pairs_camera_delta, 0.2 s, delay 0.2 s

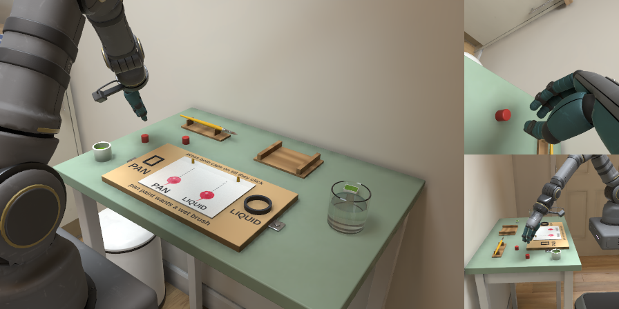R -208 -94 952, 24 75 61, -39 -50 77, 13, tips 13 27 104, 20 52 105, 6 52 105. Base. Camera 1248, 1 -88 -47

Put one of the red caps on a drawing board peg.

position x=-3 y=+18 z=+25 rotation rx=-8.7 ry=+5.0 rz=+20.7 grip=+1 thumb thumb_x=+0 thumb_y=+0 thumb_z=+0 index index_x=+0 index_y=+0 index_z=+0 middle middle_x=+0 middle_y=+0 middle_z=+0 | base forward=+0 left=+0 turn_left=+0.0
